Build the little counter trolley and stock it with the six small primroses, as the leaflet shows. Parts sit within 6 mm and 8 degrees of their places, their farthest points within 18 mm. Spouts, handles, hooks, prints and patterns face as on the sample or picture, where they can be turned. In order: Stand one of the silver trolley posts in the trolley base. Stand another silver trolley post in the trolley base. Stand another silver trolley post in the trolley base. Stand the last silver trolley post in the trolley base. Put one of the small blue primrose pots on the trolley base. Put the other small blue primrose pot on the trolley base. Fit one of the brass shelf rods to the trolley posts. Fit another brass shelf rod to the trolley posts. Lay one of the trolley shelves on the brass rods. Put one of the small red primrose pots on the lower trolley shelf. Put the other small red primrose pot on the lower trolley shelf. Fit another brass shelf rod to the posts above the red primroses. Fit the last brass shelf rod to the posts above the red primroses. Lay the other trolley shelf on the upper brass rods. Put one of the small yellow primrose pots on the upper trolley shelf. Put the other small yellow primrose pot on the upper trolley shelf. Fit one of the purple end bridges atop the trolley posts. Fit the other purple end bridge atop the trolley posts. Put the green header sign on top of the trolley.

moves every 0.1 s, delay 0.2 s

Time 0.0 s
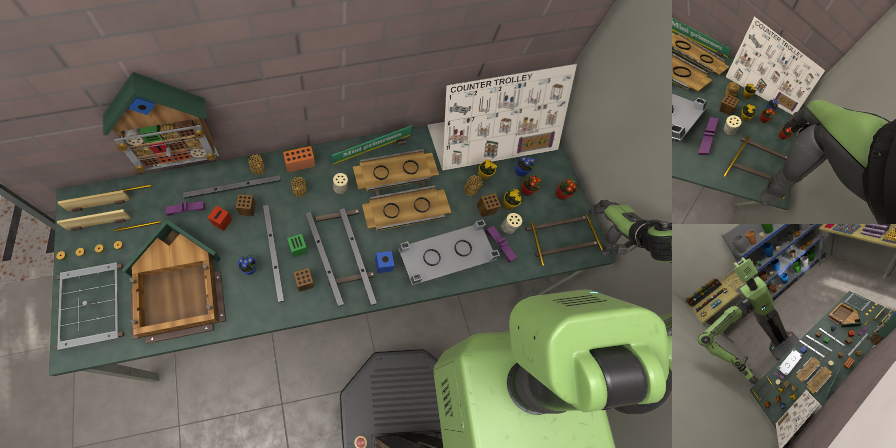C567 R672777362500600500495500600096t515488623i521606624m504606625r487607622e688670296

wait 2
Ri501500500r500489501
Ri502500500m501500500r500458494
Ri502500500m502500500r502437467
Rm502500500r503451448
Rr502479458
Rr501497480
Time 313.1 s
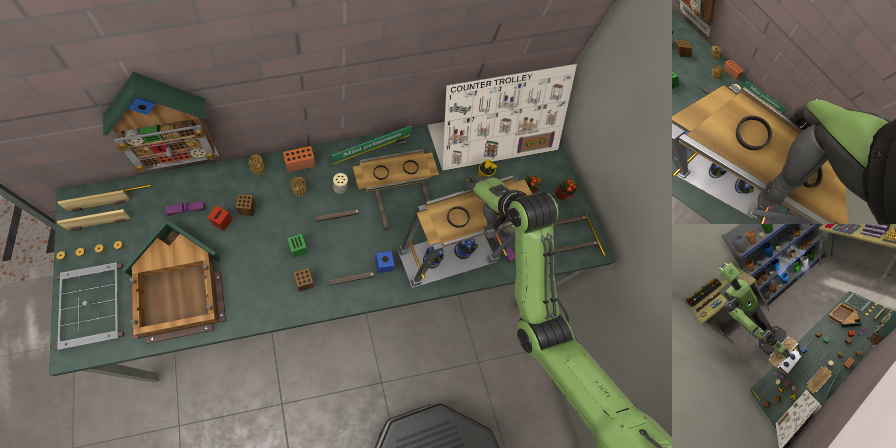C567 R586749364506600499467503594096t518485621i521611620m504610624r487610620e611747290

R500504500
R500504500
R500504500
hold
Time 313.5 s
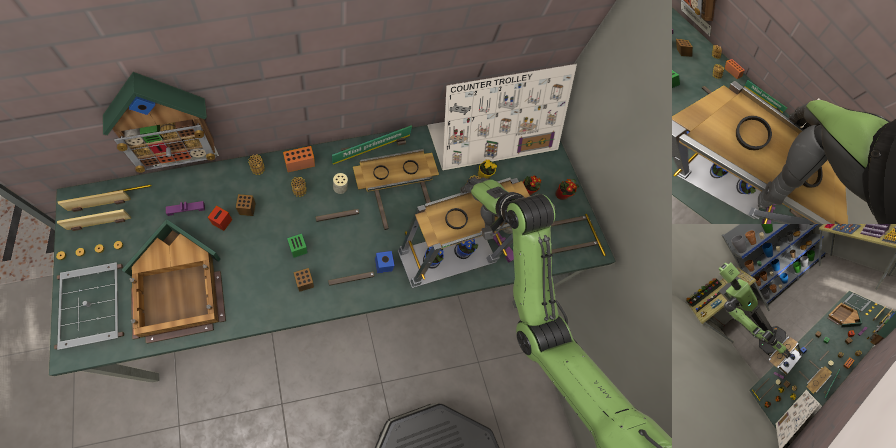C567 R585751364506600499467503594096t518485621i521611620m504610624r487610620e611748289

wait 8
R500499499
hold
hold
hold
R500504499
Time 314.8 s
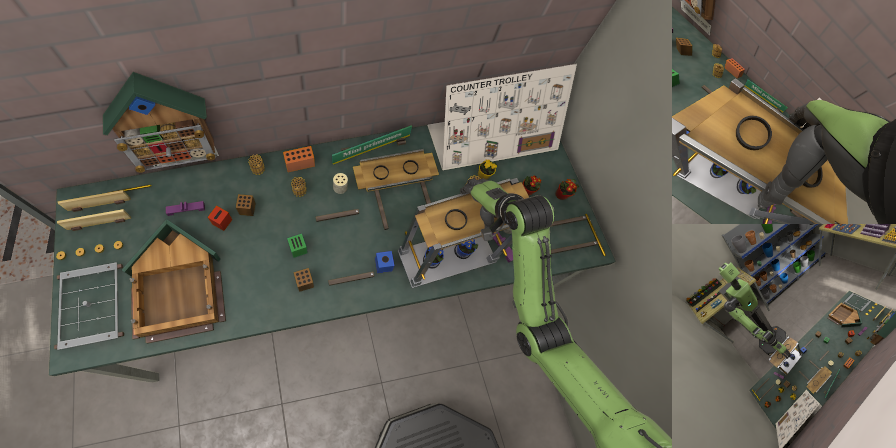C567 R585752364506600499467503594096t518485621i521611620m504610624r487610620e611748289

R500508499
R500512500
R500513500
R500516500
R500519499
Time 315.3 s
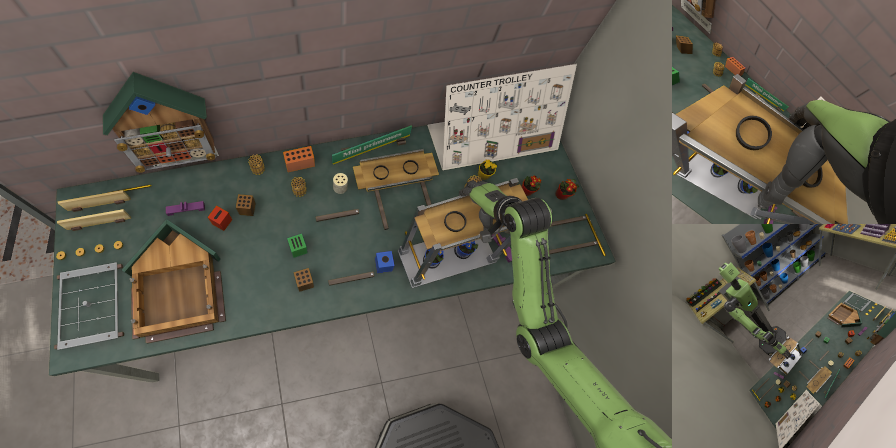C567 R585756364506600499467503594096t518485621i521611620m504610624r487610620e612751287

R500524499
R500529499
R500531500
R499532500
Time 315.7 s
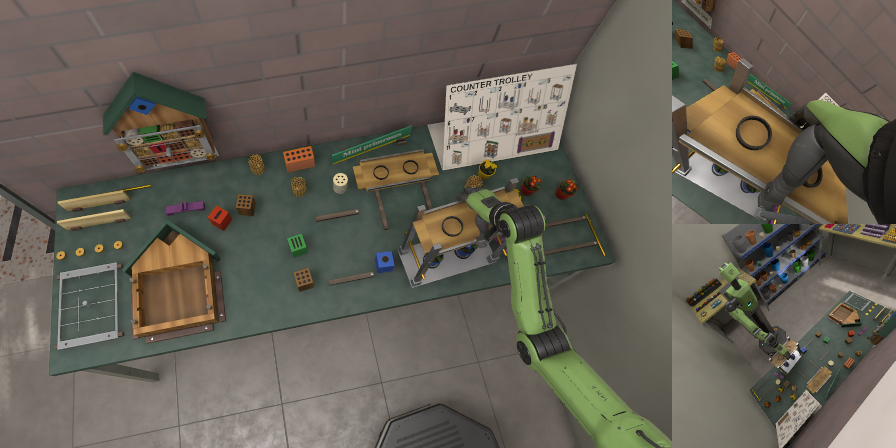C567 R586764364506600499467503594096t518485621i521611620m504610624r487610620e613754285

R499532500
R500532500
R500532499
R500532499
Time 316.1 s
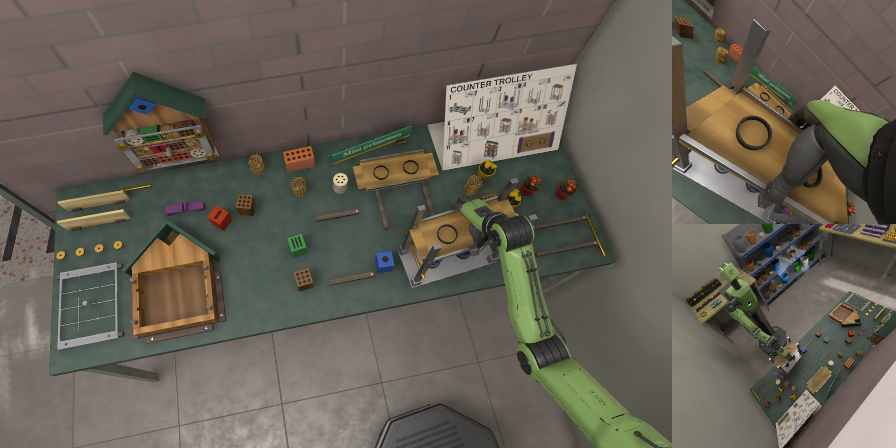C567 R585780364506600499467503594096t518485621i521611620m504610624r487610620e615760279

R500530500
R500529500
R500523500
R500517499
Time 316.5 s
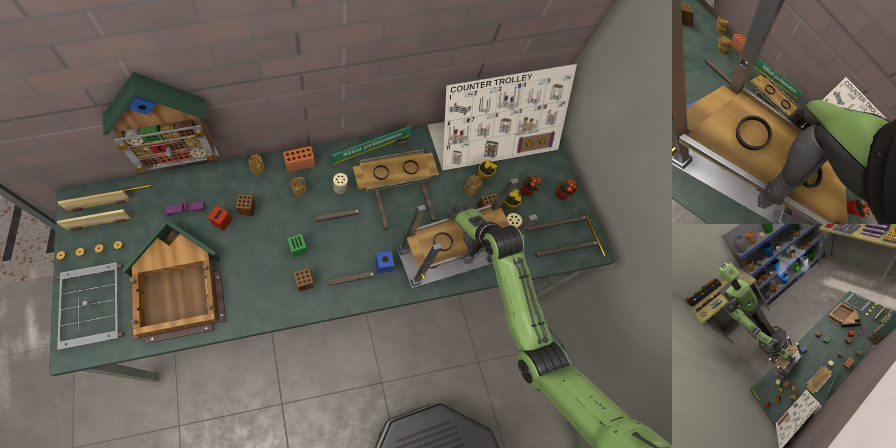C567 R585794364506600499467503594096t518485621i521611620m504610624r487610620e616764276

R499511499
R499508499
R500506500
R500506500
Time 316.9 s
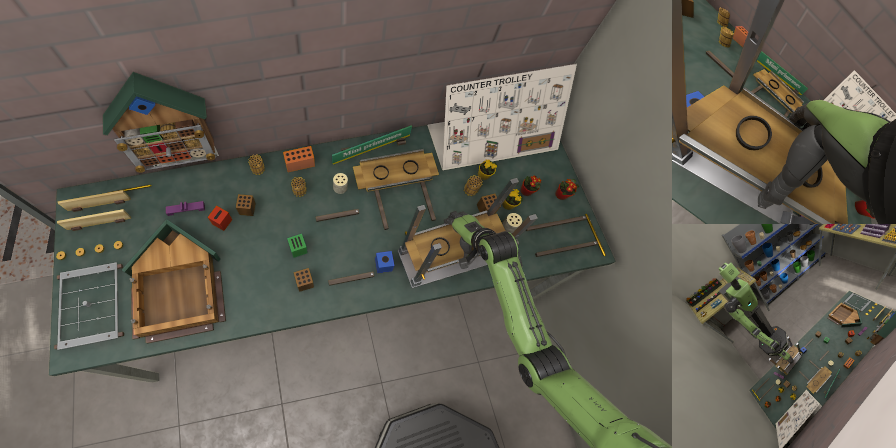C567 R585801364506600499467503594096t518485621i521611620m504610624r487610620e616765274

R500504500
R500501500
hold
hold
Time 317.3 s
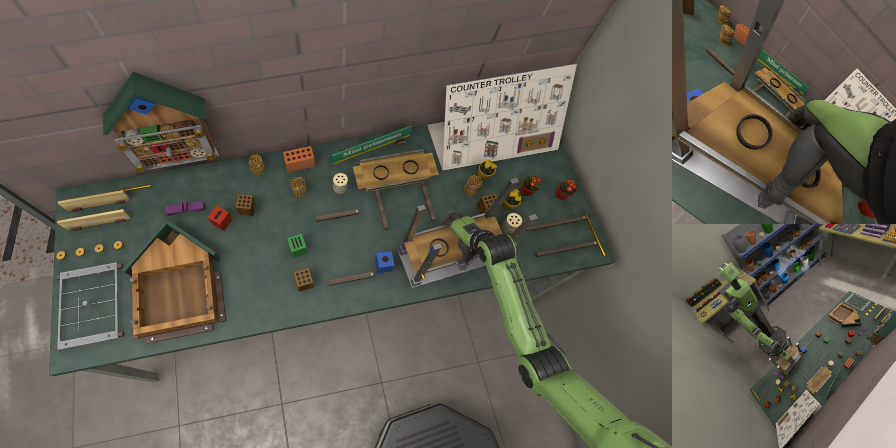C567 R585803364506600499467503594096t518484621i520611620m504610624r487610620e616765274

R500500500500500500500t498516503i500488504m500490502r500500501
R500499500t500501500i500500501m500500501r500500501
R500499500t500498499i500501499m500501499r500501499
Rt500497498i500501499m500502498r500502498
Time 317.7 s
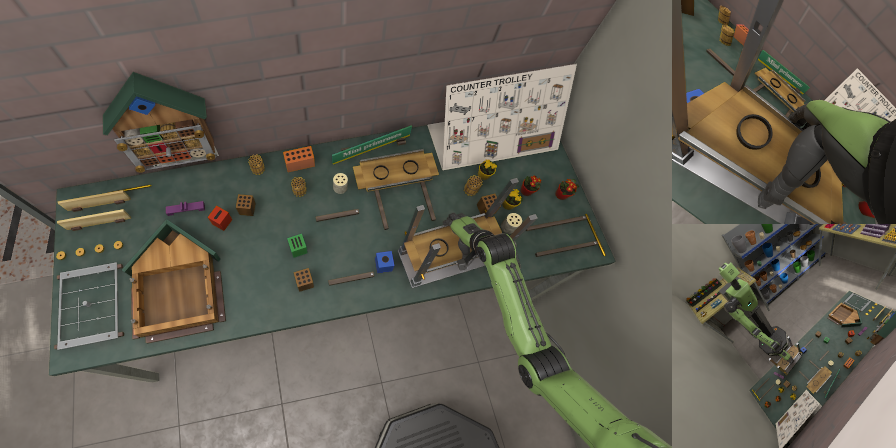C567 R585803364506600498467503594096t517484621i520613620m504611624r487611620e616765274

Rt500496498i500502498m500503497r500503497
Rt500494496i500507494m500508494r500508494
Rt499493495i501506495m500506495
R501499500t498496497i501503499
